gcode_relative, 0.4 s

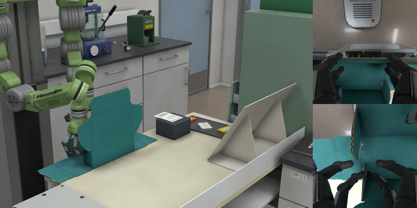R 485 -109 866, 1 0 -100, 2 100 0, 46, tips 19 -31 131, 18 31 131, -18 7 144, -18 -6 144. L 375 24 894, 1 0 -100, 3 100 0, 106, tips 19 61 147, 18 -61 147, -18 -61 146, -18 61 147. Base. Camera 1729 -1087 1607, -62 71 -33, 75 66 0

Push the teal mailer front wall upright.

T1 G91 G1 X0.0 Y0.0 Z0.0 A0.0 B0.0 C0.0 S46.0
T2 G91 G1 X41.3 Y-1.5 Z-8.3 A0.2 B0.2 C0.7 S105.8
